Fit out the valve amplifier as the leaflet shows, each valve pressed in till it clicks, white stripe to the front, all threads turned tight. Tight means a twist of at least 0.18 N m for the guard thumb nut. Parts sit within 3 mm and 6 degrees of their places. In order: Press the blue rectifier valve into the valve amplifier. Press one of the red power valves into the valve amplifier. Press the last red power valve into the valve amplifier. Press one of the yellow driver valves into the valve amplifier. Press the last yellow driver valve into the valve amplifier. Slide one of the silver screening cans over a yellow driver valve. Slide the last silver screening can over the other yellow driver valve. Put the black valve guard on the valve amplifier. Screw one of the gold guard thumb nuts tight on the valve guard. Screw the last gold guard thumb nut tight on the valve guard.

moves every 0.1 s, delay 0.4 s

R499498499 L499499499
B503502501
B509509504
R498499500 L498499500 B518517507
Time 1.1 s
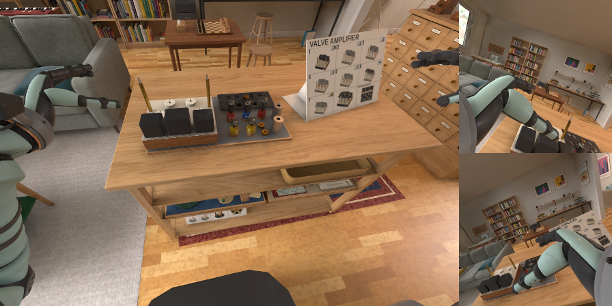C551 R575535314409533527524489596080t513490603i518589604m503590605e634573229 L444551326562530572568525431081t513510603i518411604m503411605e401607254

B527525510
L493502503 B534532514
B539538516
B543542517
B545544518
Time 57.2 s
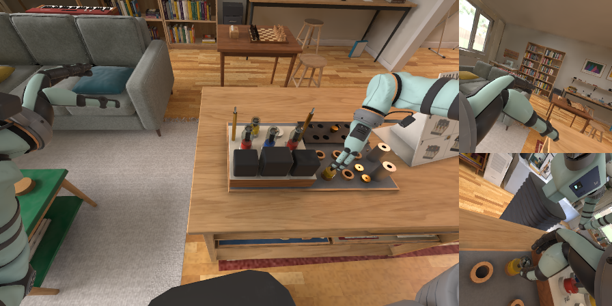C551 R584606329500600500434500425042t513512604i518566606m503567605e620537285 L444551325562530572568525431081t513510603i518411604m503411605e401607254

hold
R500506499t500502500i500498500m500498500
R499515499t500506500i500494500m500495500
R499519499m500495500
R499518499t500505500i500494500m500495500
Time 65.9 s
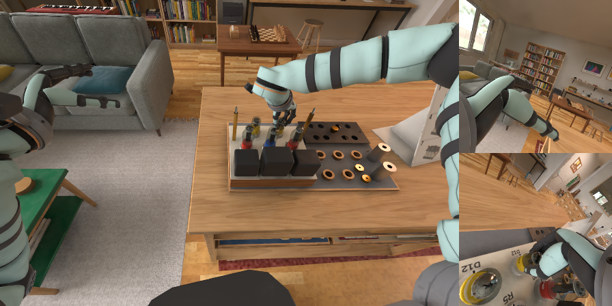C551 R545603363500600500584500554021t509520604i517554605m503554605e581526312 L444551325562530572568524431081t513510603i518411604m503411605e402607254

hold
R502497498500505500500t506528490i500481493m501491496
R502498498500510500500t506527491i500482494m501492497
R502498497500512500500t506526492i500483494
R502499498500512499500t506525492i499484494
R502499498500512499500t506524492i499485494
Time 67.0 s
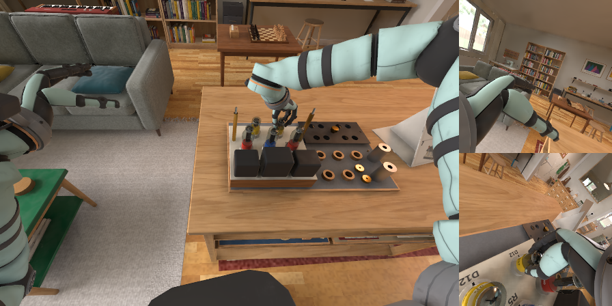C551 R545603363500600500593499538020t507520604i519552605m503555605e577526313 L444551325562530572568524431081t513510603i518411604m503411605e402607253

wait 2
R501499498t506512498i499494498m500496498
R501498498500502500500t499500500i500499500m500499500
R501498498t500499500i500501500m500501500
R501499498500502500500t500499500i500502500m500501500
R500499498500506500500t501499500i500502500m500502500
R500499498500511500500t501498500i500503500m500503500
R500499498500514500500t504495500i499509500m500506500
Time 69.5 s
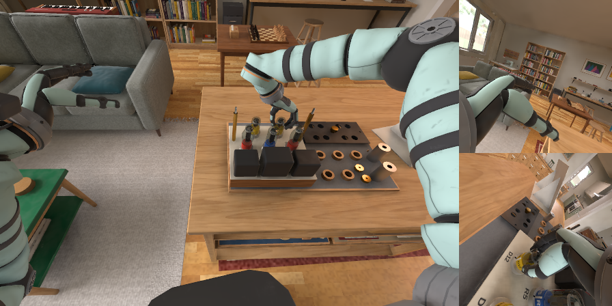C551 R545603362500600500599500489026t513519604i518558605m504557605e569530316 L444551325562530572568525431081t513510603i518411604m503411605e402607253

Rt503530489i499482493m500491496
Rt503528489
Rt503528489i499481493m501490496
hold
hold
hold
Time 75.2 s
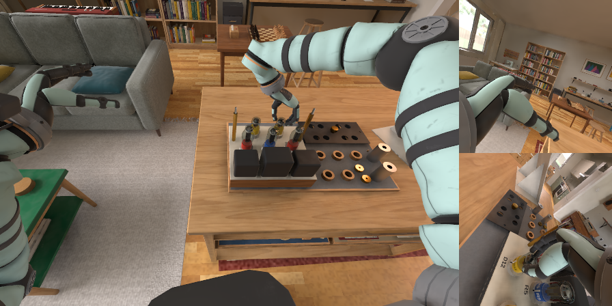C551 R545597362500600500594500466025t513519604i517557605m504557605e567530316 L444551325562530572568525431081t513510603i518411604m503411605e402607253

R543474491506490498500
R549486490506490499500e547494477
R551495490506490499500i500501500
R551503490506490499500
R550508490506490499500
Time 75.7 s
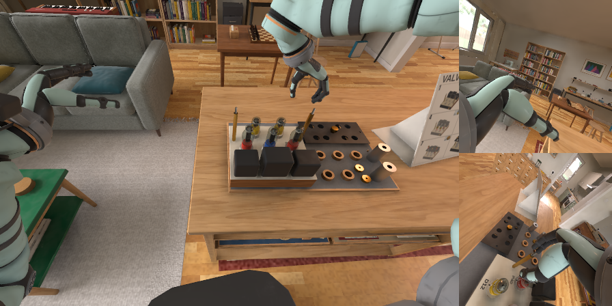C551 R557574360502599511598500482045t513510604i518568605m504568605e577513307 L444551325562530572568525431081t513510603i518411604m503411605e402607253

R549511490506490500500
R548514490507490500500
R548518489507490500500
R547520490506490500500
R545522491506490501500
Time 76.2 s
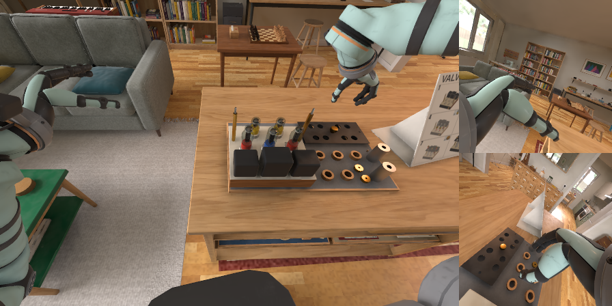C551 R584575356500597523600500501048t513509604i518569605m504570605e604514292 L444551325562530572568525431081t513510603i518411604m503411605e401607253

R543525491507490501500
R542528490507491501500
R540530491506491501500
R535532492506490502500e505504479
R529533493506491502500
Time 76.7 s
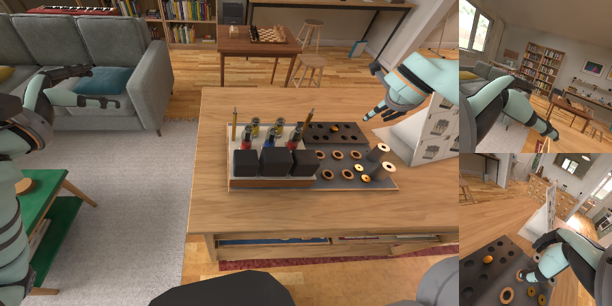C551 R610587352492594534598500521048t513509604i518569605m504570605e624526271 L444551326562530572568525431081t513510603i518411604m503411605e401607254

R518528495505493502500
R508519498503495501500
R502509499
R500501499
hold
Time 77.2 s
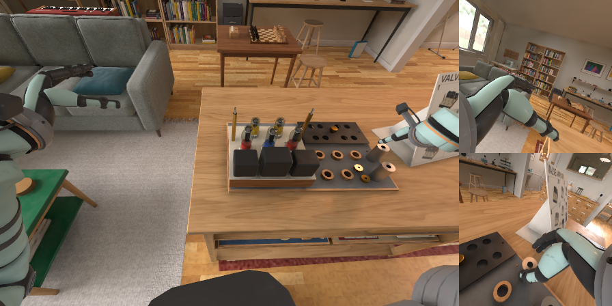C551 R629605349483589542593500537048t513509604i518569605m504570605e630532257 L444551326562530572568525431081t513510603i518411604m503411605e401607254

hold
hold
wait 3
R498498499
hold
hold
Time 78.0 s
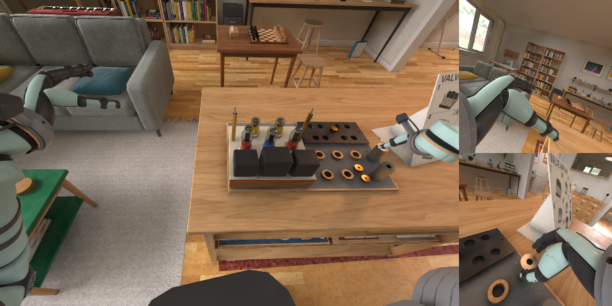C551 R630609348481588543591500540048t513509604i518569605m504570605e630532258 L444551326562530572568525431081t513510603i518411604m503411605e401607254

hold
R499503499t500506500i500495500m500495500
R500508499
R500511499i500495500
R500511499t500504500i500495500m500495500
R499508499t500504500i500495500m500495500
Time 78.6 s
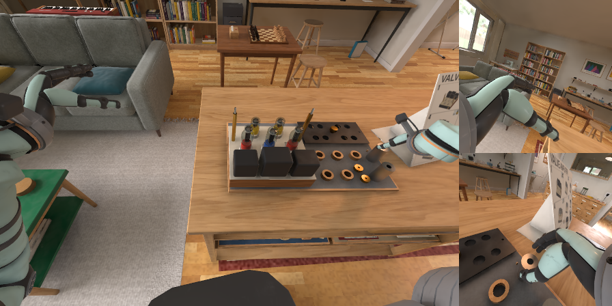C551 R630609349481588543591500540048t513509604i518569605m504570605e630532258 L444551326562530572568525431081t513510603i518411604m503411605e401607254

R499504498i500495500
Rt500503500i500495500m500496500
Rt500502500i500499500m499500500
Rt500508499i500496499m500499499
R500497500t501513497i500494498m500498499
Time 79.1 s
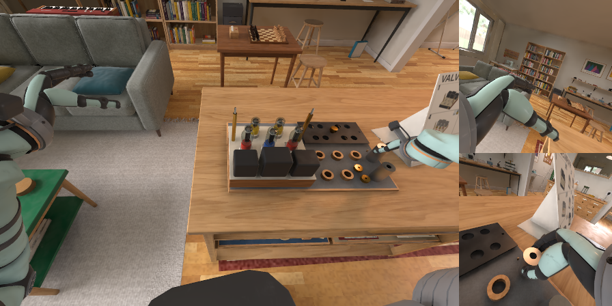C551 R630615348481588543591500540033t513516604i518562605m504562605e629532262 L444551326562531572568525431081t513510603i518411604m503411605e401607253

R499491501t501513497i500493498m500496499
R495484503501499500500t501513497i500491498m500495499
R485479510501498500500t501512498
R475477518500496500500
R467477523500495500500
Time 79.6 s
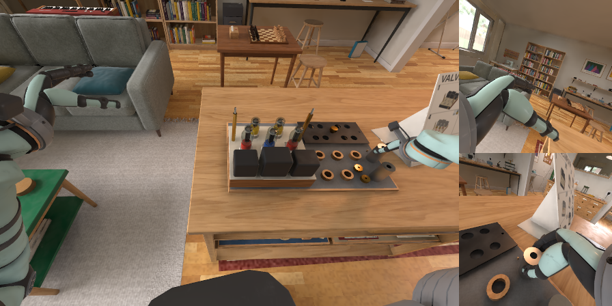C551 R630615349482588543591500540030t513518604i518560605m503561605e629533262 L444551326562530572568525431081t513510603i518411604m503411605e401607254

R462478524500495500500
R458478523500495500500
R457478520500494500500
R456478517501494500500
R455479515501495500500
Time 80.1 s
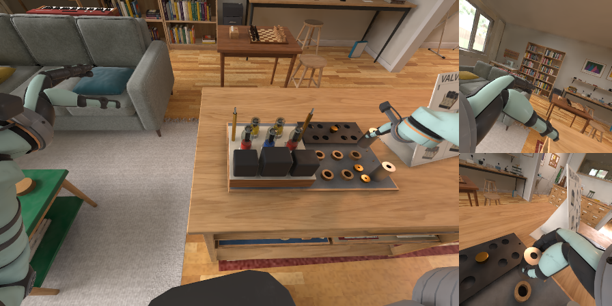C551 R618604358479588542589500546030t513517604i518560605m503561605e628532265 L444551326562530572568525431081t513510603i518411604m503411605e401607254

R454480513500495500500
R453481511500494500500
R452481509500494501500
R452482506500495501500e480488523
R452482502501495500500e479488522
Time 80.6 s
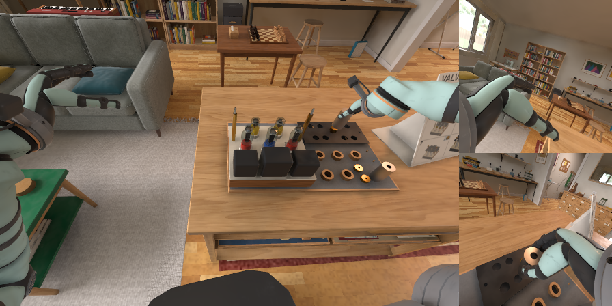C551 R594593368475588540584499555030t513517604i518560605m503561605e623530277 L444551326562530572568525431081t513510603i518411604m503411605e401607254

R451482500501494500500
R451484497500494500500
R451485495500495500500
R451486492500495500500
R451488489500494500500
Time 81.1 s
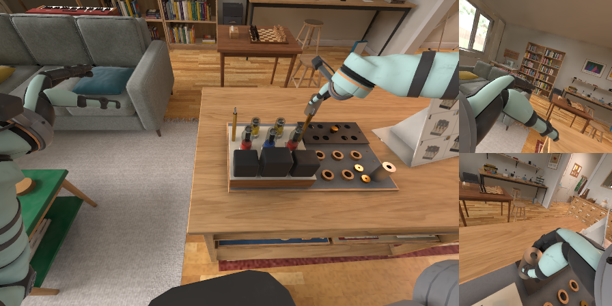C551 R567584372470588537578499563030t513517604i518560605m503561605e614525289 L444551326562530572568525431081t513510603i518411604m503411605e401607253

R451490486500494501500
R454493484500495501500e472491515
R462500484500496500500
R472506486500496500500
R485510491
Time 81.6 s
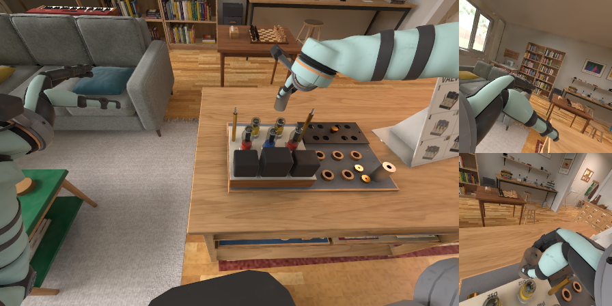C551 R540578368467588534570499571030t513517604i518560605m503561605e601521299 L444551326562530572568525431081t513510603i518411604m503411605e402607253

R496511496
R500507498
R501501499
hold
hold
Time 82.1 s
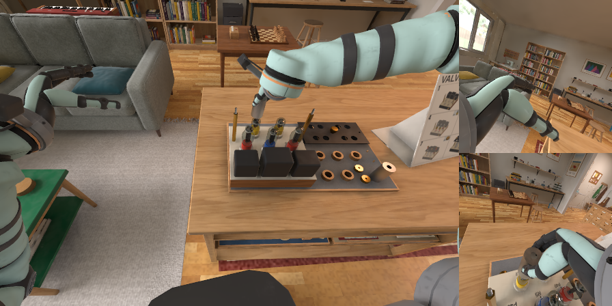C551 R525581361465588531566500575030t513517604i518560605m503561605e591518305 L444551326562530572568524431081t513510603i518411604m503411605e402607253

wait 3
R501499499
hold
R501499499
hold
hold
R500502500500500498500
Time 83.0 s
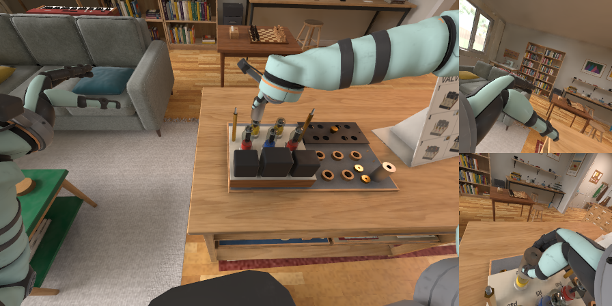C551 R525582361465588531566500575030t513517604i518560605m503561605e590519305 L444551326562530572568525431081t513510603i518411604m503411605e402607253

R499507500499500496500
R499513500499500497500
R500517500
R500518499
R500517498
R500515498
R500513499
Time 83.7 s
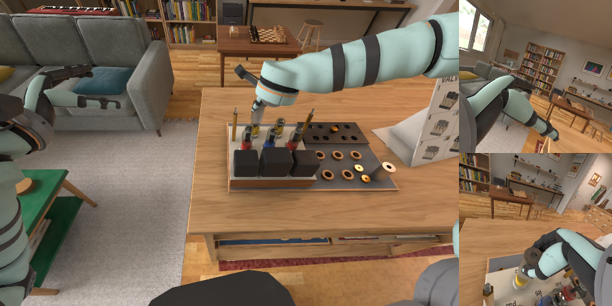C551 R525586362468590530566498575030t513517604i518560605m503561605e588521307 L444551326562530572568525431081t513510603i518411604m503411605e402607253

R500512499
R501510499
R501505499
hold
hold
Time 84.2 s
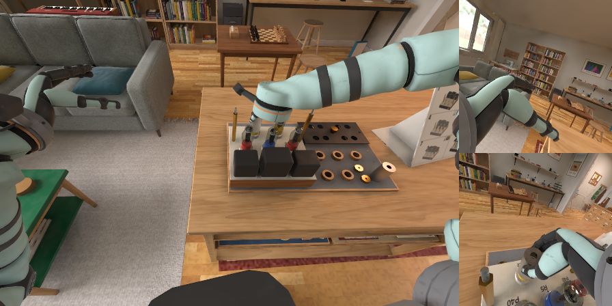C551 R525596362468590531566498575030t513517604i518560605m503561605e586525310 L444551325562530572568525431081t513510603i518411604m503411605e402607253

hold
R500499499t501510498i499494499m501496499
R501498499t500503500i500498500m500499500
Rt500499500i500501500m500501500
R500496499t500499500i500501500
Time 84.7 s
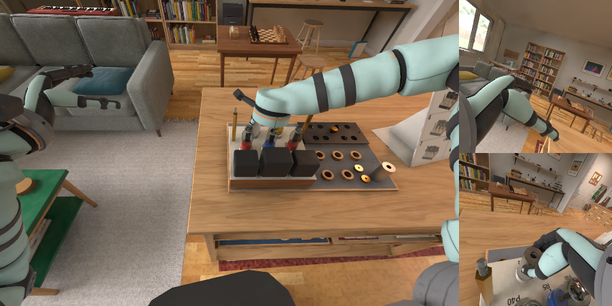C551 R525599362468590531566498575030t513518604i518560605m503561605e586527311 L444551326562530572568525431081t513510603i518411604m503411605e402607253

R500488498t500498500i500502500m500502500
R501477498t500498500i500502500m500503500
R506464494t500494500i500506500m500506500
R514456489i500507500m500506500
R526462482m500505500
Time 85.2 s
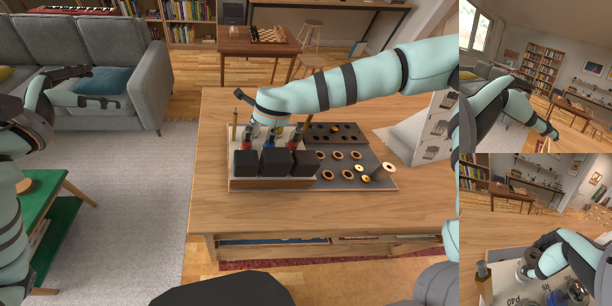C551 R525598362468590530566498575033t513516604i518562605m503562605e586527310 L444551326562530572568525431081t513510603i518411604m503411605e402607253

R537473476t499498500
R544485474500500501500
R547494474
R549500475
R549504477
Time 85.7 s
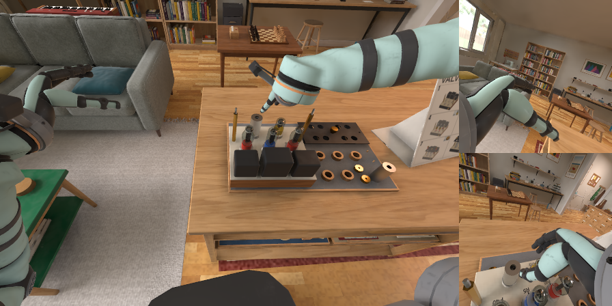C551 R533580356468590531566498575046t513510604i518569605m503569605e596518302 L444551325562530572568525431081t513510603i518411604m503411605e402607253

R549507478
R548509479500500500500
R549511481
R549513483e518524446
R548514485
